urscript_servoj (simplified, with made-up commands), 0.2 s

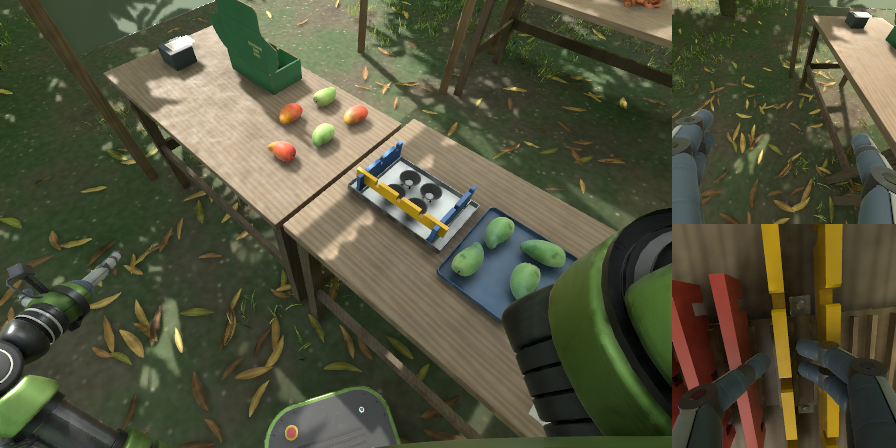R joints 99 48 39 27 -55 129, -2 -927 51, -7 -4 -100, -51 86 0, 24, tips 0 -21 146, 12 20 146, -12 20 146. L joints 41 -10 140 56 -91 69, 470 384 245, 77 28 -57, 34 -94 0, 126, tips 0 75 145, 12 -74 147, -12 -74 147. Torso joints 665. Base. Head -16 57. Camera 98 -22 808, 53 -15 -84, -27 -96 0
right: servoj([1.7311, 0.8322, 0.6789, 0.4626, -0.9512, 2.2503])
right: rq_move(205)
right: set_thumb([0.000, -0.021, 0.146])
right: set_index([0.012, 0.020, 0.146])
right: set_middle([-0.012, 0.020, 0.146])
left: servoj([0.7162, -0.1796, 2.4481, 0.9697, -1.5825, 1.2109])
left: rq_move(0)
left: set_thumb([0.000, 0.075, 0.145])
left: set_index([0.012, -0.074, 0.147])
left: set_middle([-0.012, -0.074, 0.147])
set_torso([0.665])
set_base([0.000, 0.000, 0.0000])
set_head([-0.2733, 0.9916])

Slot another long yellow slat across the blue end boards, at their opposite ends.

right: servoj([1.7313, 0.8327, 0.6766, 0.4636, -0.9490, 2.2491])
right: rq_move(209)
right: set_thumb([0.000, -0.019, 0.146])
right: set_index([0.012, 0.018, 0.146])
right: set_middle([-0.012, 0.019, 0.146])
set_base([0.000, 0.000, -0.0001])
